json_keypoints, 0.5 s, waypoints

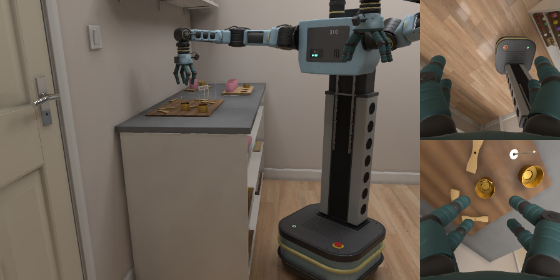R 436 -572 974, 0 0 -100, 0 100 0, 50, tips 19 -33 131, 19 33 131, -19 33 131, -19 -33 131. L 350 289 1095, 0 0 -100, 0 -100 0, 112, tips 19 66 131, 19 -66 131, -19 -66 131, -19 66 131. Base. Camera 1485 861 1171, -62 -74 -27, -76 65 -4
{"right": {"points": [435.9, -571.9, 1094.3, 435.6, -606.6, 974.3, 435.6, -537.0, 974.4], "thumb": [19.1, -33.2, 131.2], "index": [18.6, 32.6, 130.9], "middle": [-18.6, 33.1, 131.3], "ring": [-18.6, -32.9, 131.4]}, "left": {"points": [350.0, 289.2, 1214.9, 349.8, 223.4, 1094.9, 349.7, 355.1, 1094.9], "thumb": [18.6, 66.1, 131.0], "index": [18.6, -66.1, 131.0], "middle": [-18.6, -66.1, 131.0], "ring": [-18.6, 66.1, 131.0]}, "base": [0.0, 0.0, 0.000]}

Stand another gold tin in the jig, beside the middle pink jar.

{"right": {"points": [434.3, -583.3, 982.2, 434.0, -618.4, 862.2, 434.0, -548.5, 862.2], "thumb": [19.1, -33.0, 131.2], "index": [18.6, 32.9, 131.0], "ring": [-18.6, -33.1, 131.4]}, "left": {"points": [349.9, 289.4, 1214.9, 349.7, 223.5, 1095.0, 349.6, 355.2, 1094.8]}, "base": [0.1, 0.2, 0.000]}
